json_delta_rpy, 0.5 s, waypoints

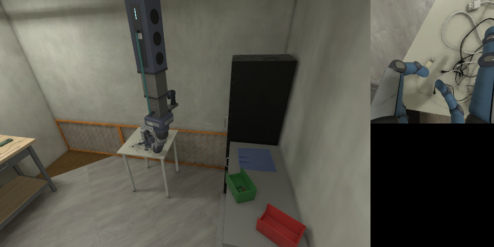R 232 448 801, 10 18 -98, 99 10 12, 23, tips 0 -20 133, 115 0 129, 0 19 133, -113 0 131. Base. Camera -1000 -901 2142, 72 48 -50, 52 -85 -6

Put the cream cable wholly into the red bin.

{"arm": {"position": {"x": 1.2, "y": -0.4, "z": -66.5}, "rotation": {"roll": -10.3, "pitch": 5.4, "yaw": 0.7}, "grip": 0.16, "thumb": {"thumb_x": 0.0, "thumb_y": 0.0, "thumb_z": 0.2}, "index": {"index_x": 0.3, "index_y": 0.0, "index_z": -0.2}, "middle": {"middle_x": 0.0, "middle_y": 0.3, "middle_z": 0.2}, "ring": {"ring_x": -2.2, "ring_y": 0.0, "ring_z": -1.4}}}
